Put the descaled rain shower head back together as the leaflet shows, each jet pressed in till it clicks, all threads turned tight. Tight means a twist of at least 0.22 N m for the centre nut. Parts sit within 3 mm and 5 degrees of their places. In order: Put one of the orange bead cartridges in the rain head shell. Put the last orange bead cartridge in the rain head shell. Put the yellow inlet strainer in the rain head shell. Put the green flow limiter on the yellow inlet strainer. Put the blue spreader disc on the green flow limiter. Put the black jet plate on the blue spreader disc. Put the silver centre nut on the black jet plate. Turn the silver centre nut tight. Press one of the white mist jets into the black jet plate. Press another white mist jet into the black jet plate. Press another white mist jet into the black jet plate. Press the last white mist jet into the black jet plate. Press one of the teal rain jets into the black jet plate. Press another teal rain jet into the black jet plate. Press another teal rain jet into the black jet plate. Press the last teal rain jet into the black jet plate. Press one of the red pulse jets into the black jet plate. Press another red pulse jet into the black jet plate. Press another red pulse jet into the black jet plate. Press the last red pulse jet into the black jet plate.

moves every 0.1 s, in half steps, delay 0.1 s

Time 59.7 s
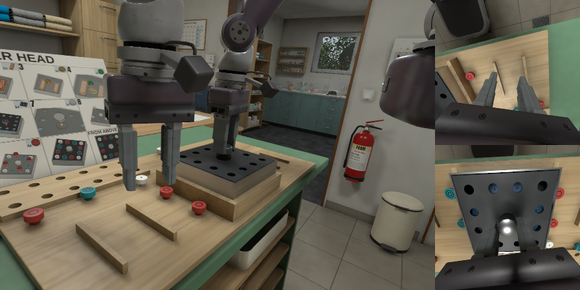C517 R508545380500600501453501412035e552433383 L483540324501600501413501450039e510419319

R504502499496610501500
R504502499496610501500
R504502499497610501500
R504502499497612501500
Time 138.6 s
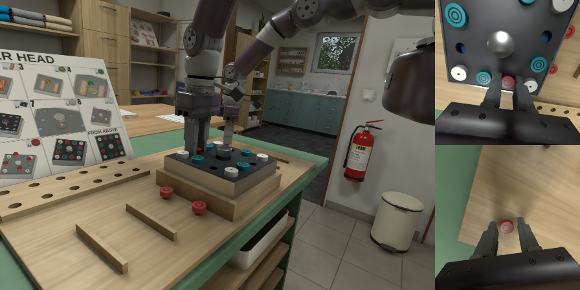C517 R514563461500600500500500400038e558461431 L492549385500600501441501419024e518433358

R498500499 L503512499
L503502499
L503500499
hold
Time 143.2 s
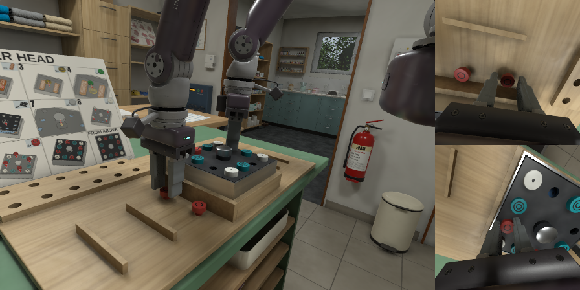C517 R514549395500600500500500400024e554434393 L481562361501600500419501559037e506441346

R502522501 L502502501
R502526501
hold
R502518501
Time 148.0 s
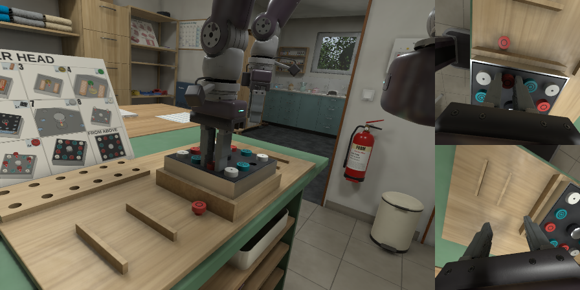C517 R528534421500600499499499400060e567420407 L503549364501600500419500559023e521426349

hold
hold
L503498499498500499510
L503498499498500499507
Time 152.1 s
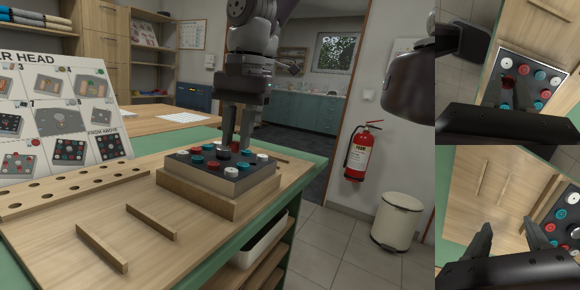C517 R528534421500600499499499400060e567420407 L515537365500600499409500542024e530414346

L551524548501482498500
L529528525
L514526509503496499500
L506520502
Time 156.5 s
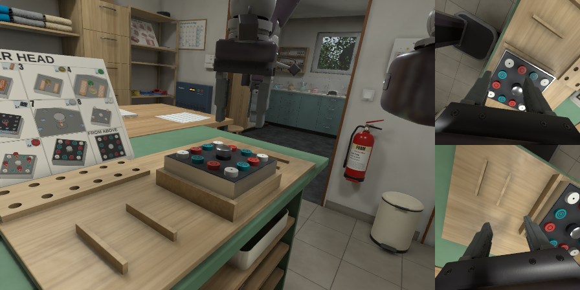C517 R528534421500600499499499400060e567420407 L512524357501600501405501531060e536405337

hold
hold
L503498499
hold
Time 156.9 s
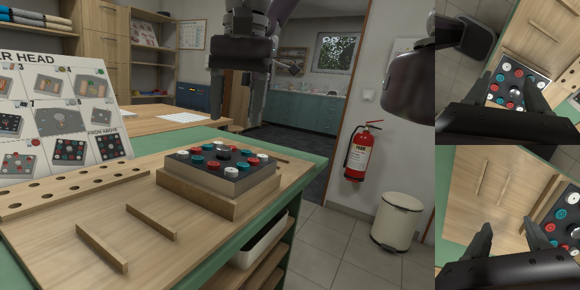C517 R528534421500600499499499400060e567420407 L511524356501600500405501531060e535405335

hold
hold
hold
hold
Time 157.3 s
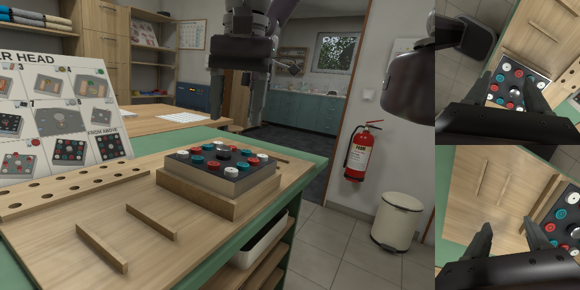C517 R528534421500600499499499400060e567420407 L511524356501600500405501531060e535405335

hold
hold
hold
hold
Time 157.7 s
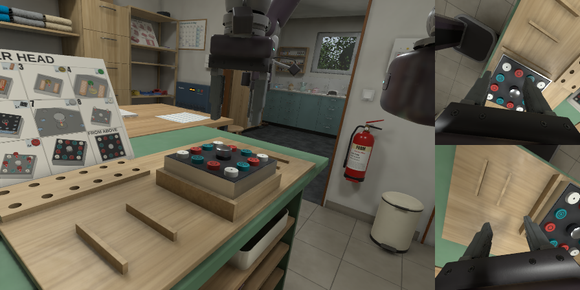C517 R528534421500600499499499400060e567420407 L511524356501600500405501531060e535405335

done
